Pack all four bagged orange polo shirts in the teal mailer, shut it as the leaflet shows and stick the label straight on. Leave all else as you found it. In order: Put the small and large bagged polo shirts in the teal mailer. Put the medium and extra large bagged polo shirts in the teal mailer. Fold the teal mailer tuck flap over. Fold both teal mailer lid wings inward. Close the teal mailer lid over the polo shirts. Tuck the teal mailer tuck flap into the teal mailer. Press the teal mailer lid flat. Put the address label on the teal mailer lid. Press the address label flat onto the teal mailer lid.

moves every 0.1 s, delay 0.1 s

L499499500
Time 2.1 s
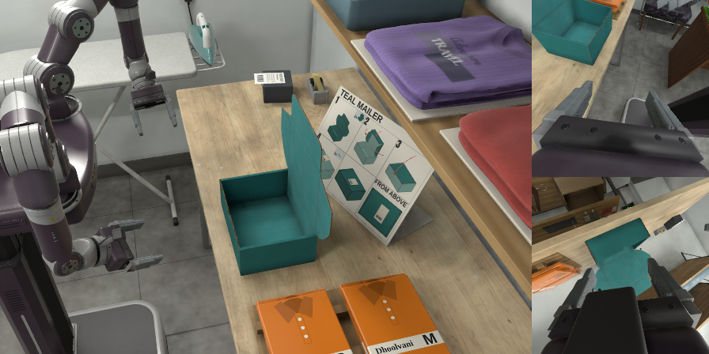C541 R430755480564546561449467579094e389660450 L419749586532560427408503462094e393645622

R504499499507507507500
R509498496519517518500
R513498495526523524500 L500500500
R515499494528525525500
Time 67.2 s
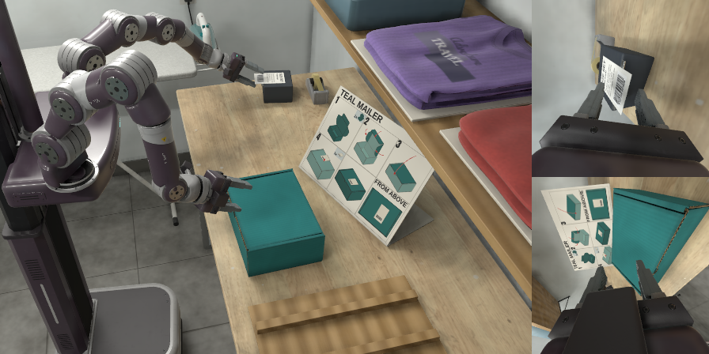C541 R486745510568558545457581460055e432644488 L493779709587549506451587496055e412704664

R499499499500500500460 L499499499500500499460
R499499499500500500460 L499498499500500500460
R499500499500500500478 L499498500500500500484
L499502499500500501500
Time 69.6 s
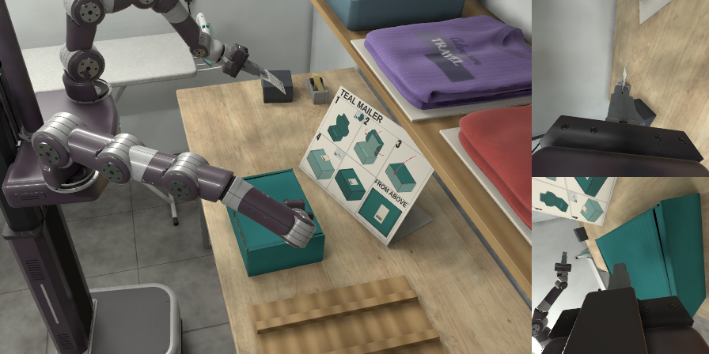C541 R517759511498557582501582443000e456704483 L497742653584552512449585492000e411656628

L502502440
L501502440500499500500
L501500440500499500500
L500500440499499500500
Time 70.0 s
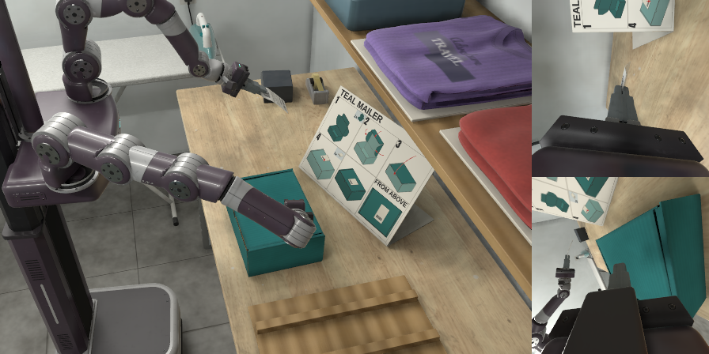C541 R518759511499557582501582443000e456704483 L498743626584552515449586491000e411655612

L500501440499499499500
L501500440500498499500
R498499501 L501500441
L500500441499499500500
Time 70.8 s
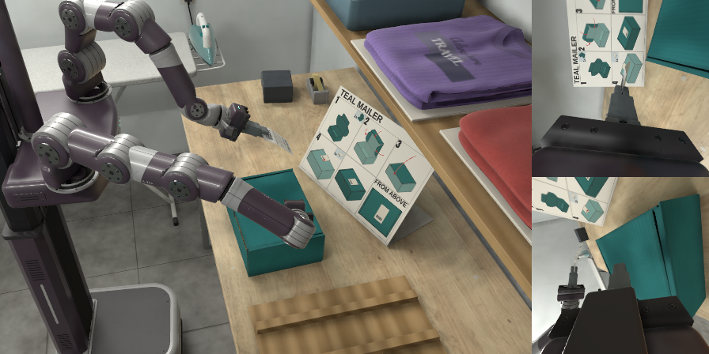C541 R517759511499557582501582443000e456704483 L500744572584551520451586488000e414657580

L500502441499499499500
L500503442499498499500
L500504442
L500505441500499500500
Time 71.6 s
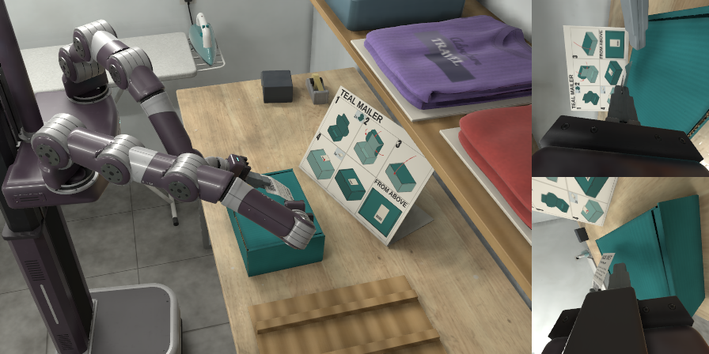C541 R518759511499557582501582443000e456704483 L501748525583550524452587487000e416674550

hold
L499499502500500500500
hold
R497500502 L498504500
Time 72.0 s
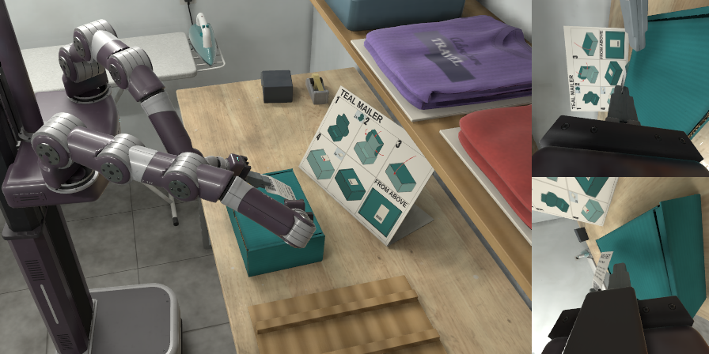C541 R517759511499557582501582443000e456704483 L501748526583550524452587487000e416674550

R495501508 L495518500
R492501513 L492528501500500499500
R491502514 L491525501500500497500
R492502514 L491517499501500496500
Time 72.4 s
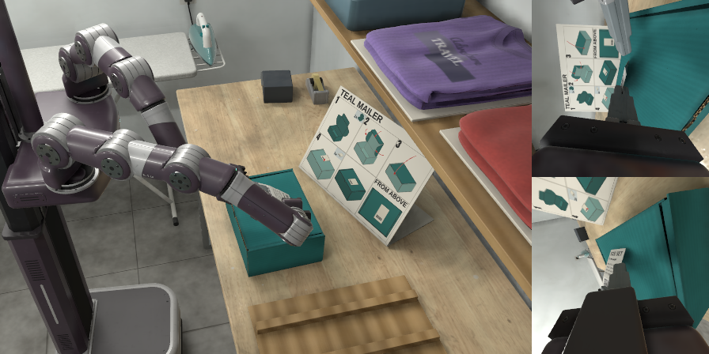C541 R515761515499557582501582443000e457696484 L499758525584548524454588487000e416681548

R492503515 L491514498501500496500
R492505519 L491514499501500496500
R492508524 L491515499501500496500
R492510526 L493512499501500496500
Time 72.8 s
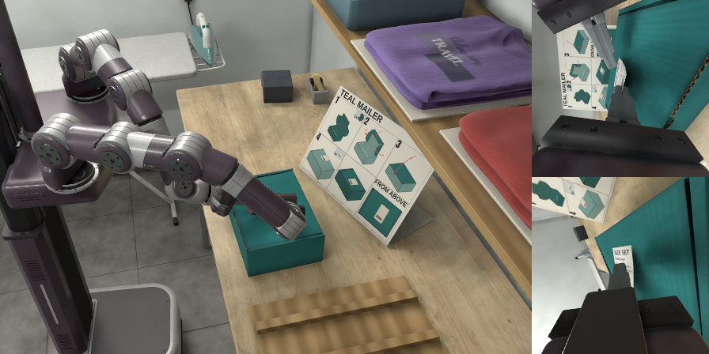C541 R513763522499557582501582443000e457692487 L496764524587543525458590488000e415687546

R493511523 L496506500
R495511517
R497512509
R498510503
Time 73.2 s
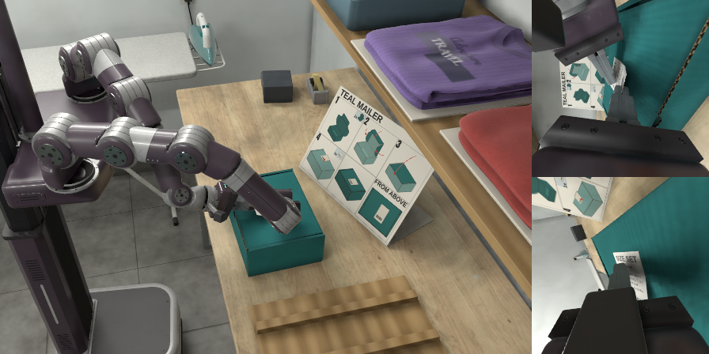C541 R511768530498557582501582443000e458691492 L495767524588541526461591489000e414691545

R498508502
hold
hold
L498497500500500500516
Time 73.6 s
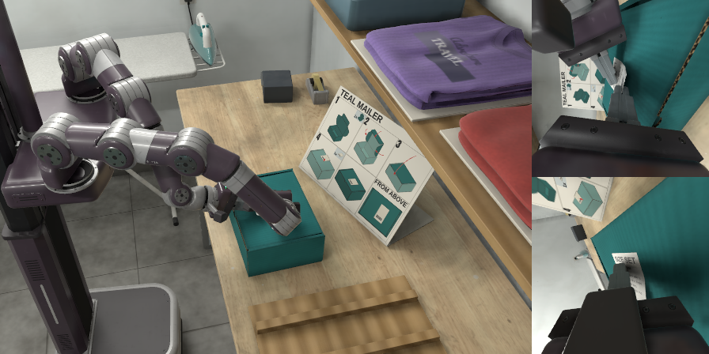C541 R511769530499556583501583444000e458693492 L495767524588541525461591489000e414692545

L498496500
L497496500
hold
L499498501
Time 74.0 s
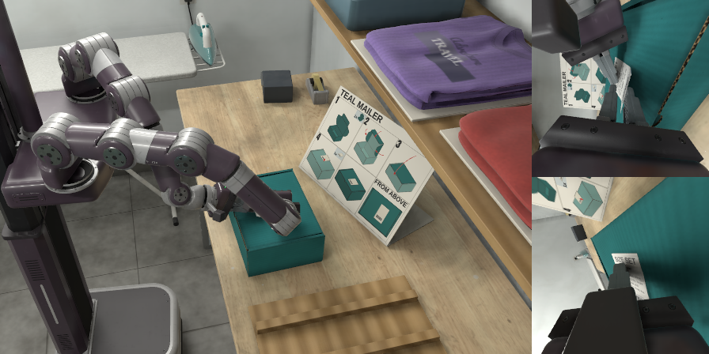C541 R511769530499556583501583444000e458693492 L494766524588541526461591489016e414691545

L500499501
hold
hold
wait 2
L500499502
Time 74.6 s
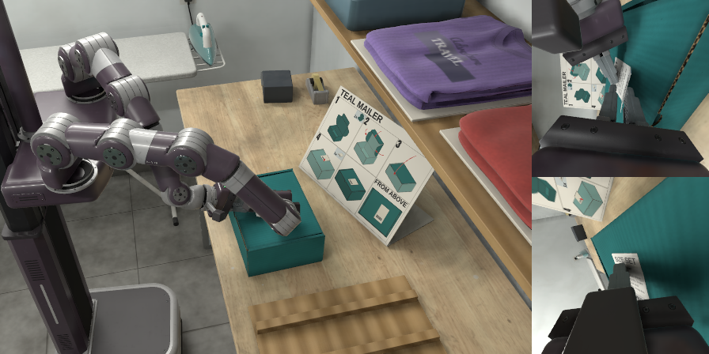C541 R511769530499556583501583444000e458693492 L494766524588541526461591489016e414691545

hold
hold
hold
L488499498498501503500
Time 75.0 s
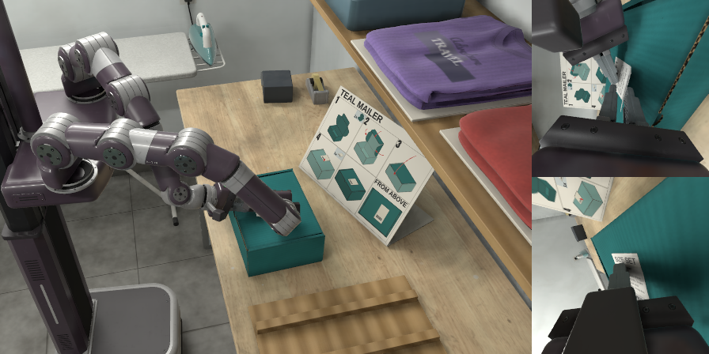C541 R511769530499556583501583444000e458693492 L494766524588541526461591489016e414690545

L476497498497502507500
L475489513498505508500
R499505502 L479483530499509508500
R501496502 L481481539499510508500
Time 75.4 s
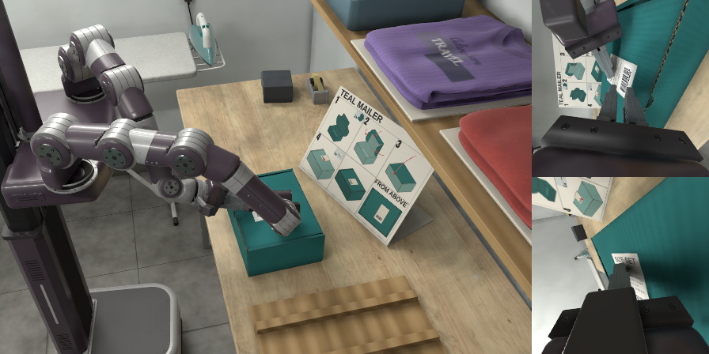C541 R511769530499556583501583444000e458694492 L485763527585549518452587489016e410675550

R500487501 L481481540499510508500
R488487497 L480481540499511508500
R474495494 L480482537500510507500
R478503495 L486489523500506505500
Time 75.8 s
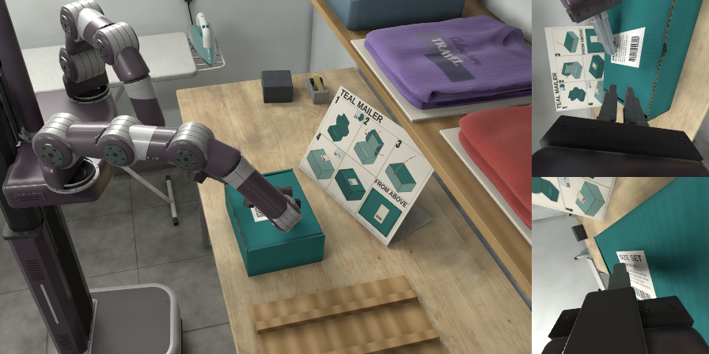C541 R508766530499557582501582443000e457685491 L477754544581559503441581497016e405657567

R489509497 L494496509
R497509498
L501500500501499500500
R497494500
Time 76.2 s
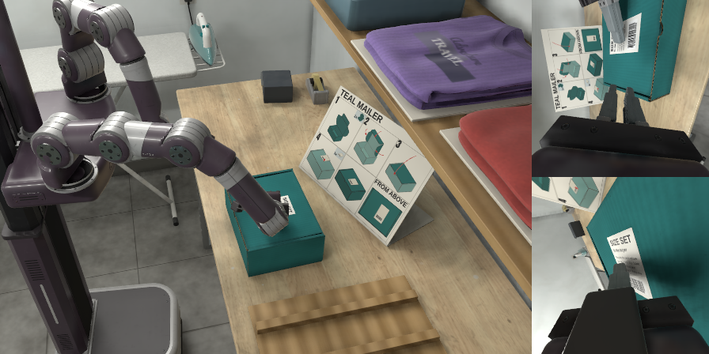C541 R504769528498557582501582443000e457686490 L475753547579562500438579499016e404656569

R493488500
R482490497 L498499502
R473497495
R479505496500500500500
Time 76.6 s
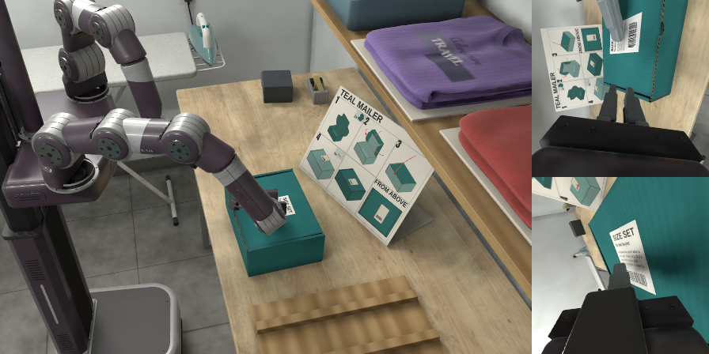C541 R500766527499557582501582443000e456681489 L475753547579562501438579499016e404656569

R490510498
R496508500
hold
R498492501
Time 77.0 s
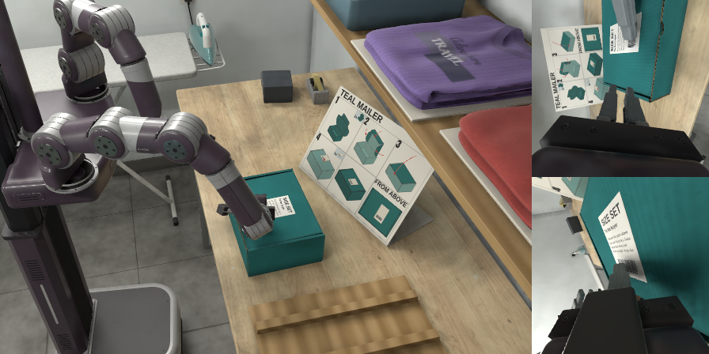C541 R495769526499557582501582443000e455680488 L475753547579562501438579499016e404656569

R498483498
R499474486
R500470476
R501480481
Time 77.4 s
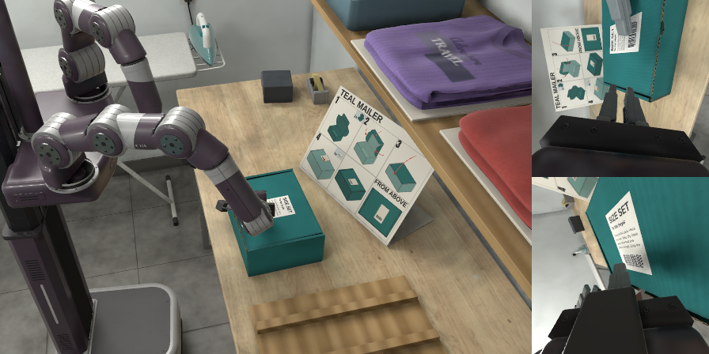C541 R494763523499557582501582443000e453675486 L475753548579562501438579499016e404656569

R500493494
hold
R499499502
hold
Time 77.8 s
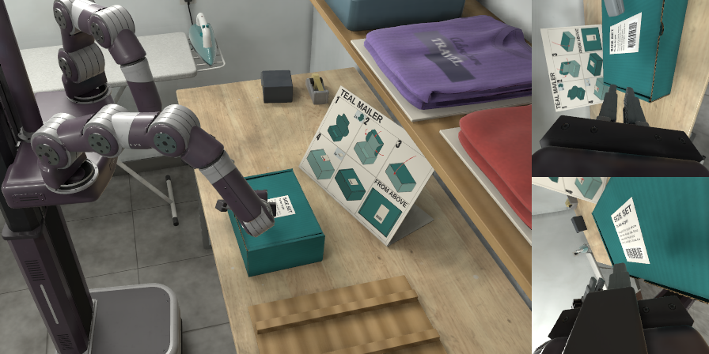C541 R495758518499557582501582443000e452672484 L475753547579562501438579499016e404656569

hold
R498499501 L498499500
R498499502 L498499500
L498499501
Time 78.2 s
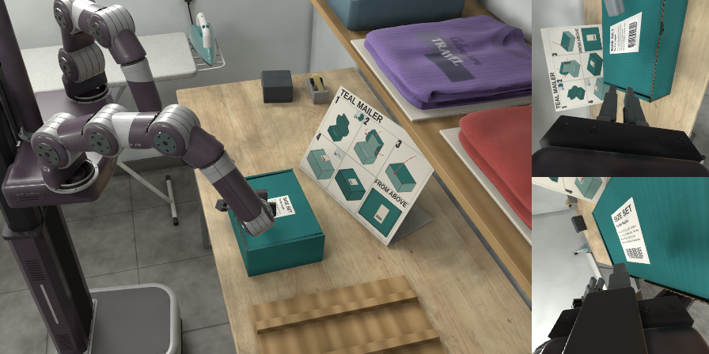C541 R495758518499557582501582443000e452672484 L475753547579562501438579499016e404656569

hold
hold
hold
R500487485500500500540 L496493508500500500534
R501474470500500500540 L494486516
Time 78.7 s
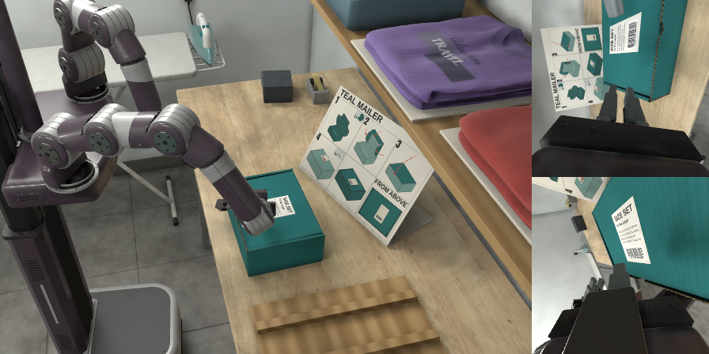C541 R495758518499557582501582443000e452672484 L474753547579562501438579499016e404656569

R500470464500500499540 L494484520
R500471464500500500519 L494484520
R501471464500500500500 L494485520
R501473467 L495486518
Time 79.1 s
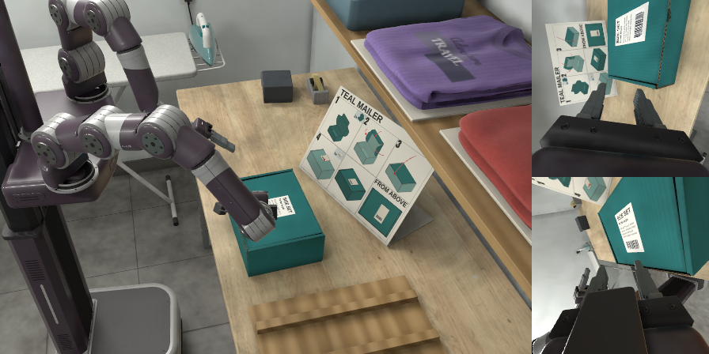C541 R496746503499557582501582443050e448668477 L472746555579562501438579499050e401649575

R500483481 L497491511
R499494494 L498497504
R499499500
hold
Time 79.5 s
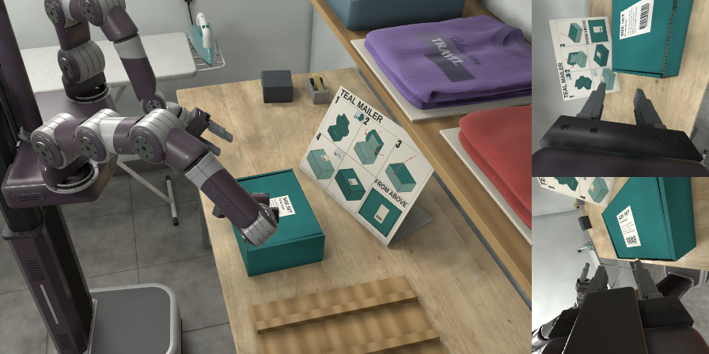C541 R496739494499557582501582443050e445668473 L471743559579562501438579499050e398646579

hold
hold
hold
hold
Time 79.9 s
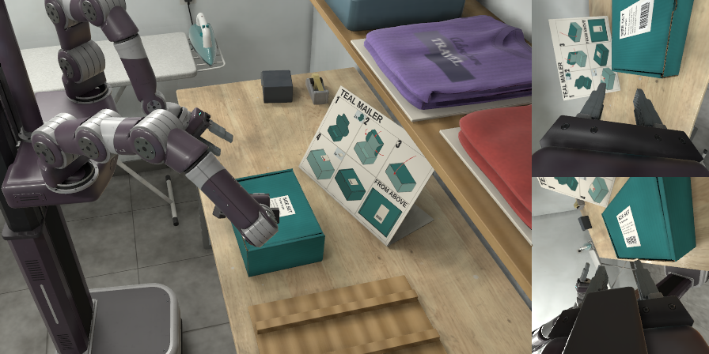C541 R497739494499557582501582443050e446668473 L471743559579562501438579499050e398646579

hold
hold
hold
hold
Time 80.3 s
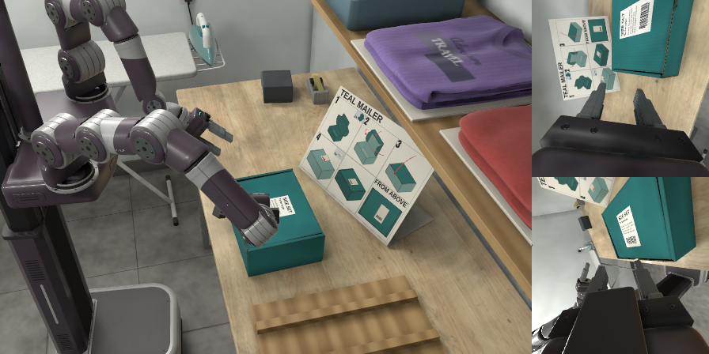C541 R497739494499557582501582443050e446668473 L471743559579562501438579499050e398646579

done
